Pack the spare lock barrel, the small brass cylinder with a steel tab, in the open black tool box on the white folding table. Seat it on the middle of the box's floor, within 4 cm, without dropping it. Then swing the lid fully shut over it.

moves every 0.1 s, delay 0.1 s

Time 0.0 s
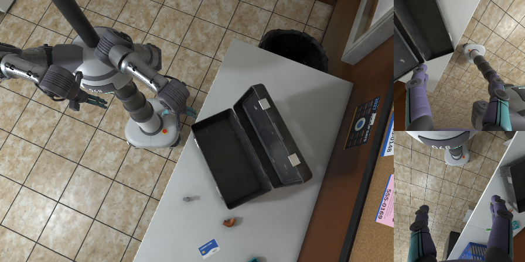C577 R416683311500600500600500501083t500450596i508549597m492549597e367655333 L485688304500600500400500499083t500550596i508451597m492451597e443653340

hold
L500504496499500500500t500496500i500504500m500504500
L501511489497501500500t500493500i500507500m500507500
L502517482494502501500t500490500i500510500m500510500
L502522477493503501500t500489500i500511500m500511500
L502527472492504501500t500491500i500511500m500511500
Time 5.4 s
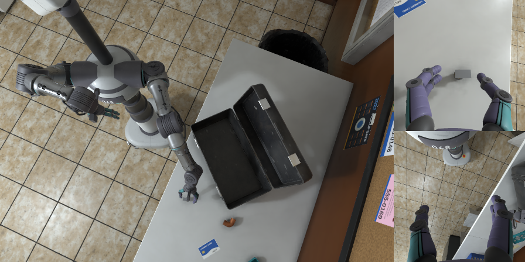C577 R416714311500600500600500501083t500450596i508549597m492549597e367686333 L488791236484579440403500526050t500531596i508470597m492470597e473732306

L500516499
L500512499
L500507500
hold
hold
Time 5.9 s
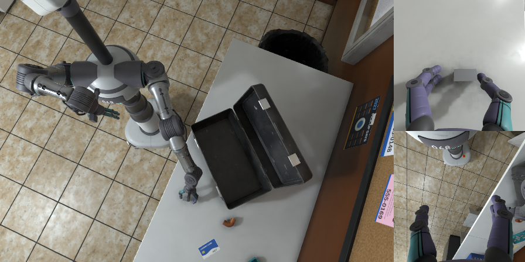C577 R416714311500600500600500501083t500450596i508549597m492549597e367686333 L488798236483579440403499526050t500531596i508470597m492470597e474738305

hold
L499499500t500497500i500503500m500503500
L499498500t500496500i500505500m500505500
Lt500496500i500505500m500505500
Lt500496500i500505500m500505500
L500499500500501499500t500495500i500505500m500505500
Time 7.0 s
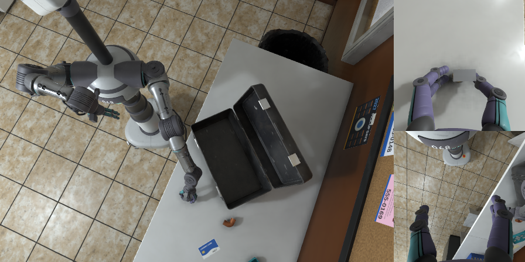C577 R416715311500600500600500501083t500450596i508549597m492549597e367686333 L488798236484579440404500527027t500520596i508482597m492482597e474737305

Lt500495500i500505500m500505500
Lt500495500i500505500m500505500
Lt500495500i500505500m500505500
Lt500495500i500505500m500505500
Lt500495500i500505500m500505500
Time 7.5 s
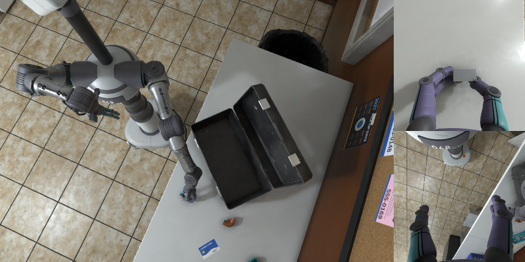C577 R416715311500600500600500501083t500450596i508549597m492549597e367686333 L488798236484579441404500527013t500513596i508488597m492488597e474737305

Lt500499500i500505500m500501500
Lt500497499i500502499m500503499
Lt500492496i500505497m500506497
Lt500487494i500507496m500509496
Li500508496
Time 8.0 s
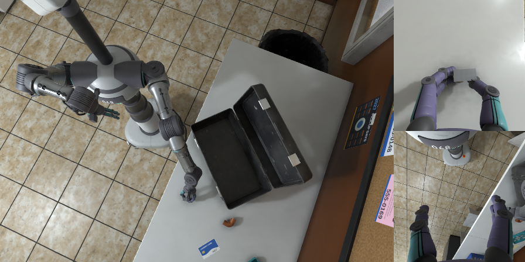C577 R416715311500600500600500501083t500450596i508549597m492549597e367686333 L488798236484579440404500527010t500511596i508490596m492489597e474737305

Li500508497
hold
L500498501m500509497
L502491503500499500500
L504482505500498500500
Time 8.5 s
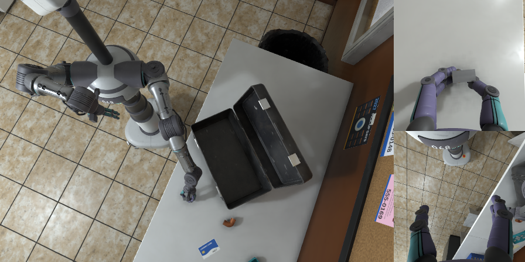C577 R416715311500600500600500501083t500450596i508549597m492549597e367686333 L488796236484579440403500526010t500511596i508490596m492489597e474735305

L505473507500497500500
L506466509500496500500
L508459512500496500500
L510455514500495500500e494461513
L514454518500493500500e493462515
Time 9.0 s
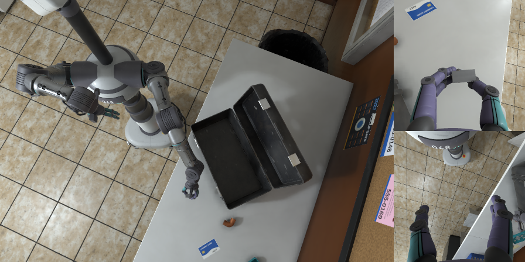C577 R416715311500600500600500501083t500450596i508549597m492549597e367686333 L492777242488579439402500519010t500511596i508490596m492489597e473716310

L518456522500491500500
L524463527500490500500
L529470532500489500500
L532480536500488500500
L534488537500488500500
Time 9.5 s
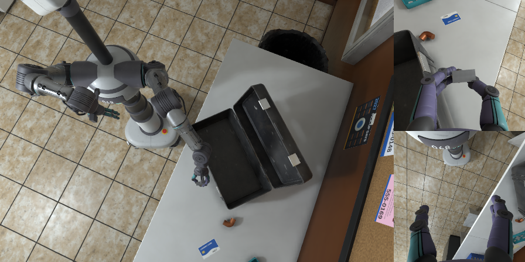C577 R416715311500600500600500501083t500450596i508549597m492549597e367686333 L506759257500578438400500499010t500511596i508490596m492489597e474699322

L536495538500488500500
L536500538500487500500
L535509536501487500500
L534518532501488500500e520504511
L529531524500491500500e527512509
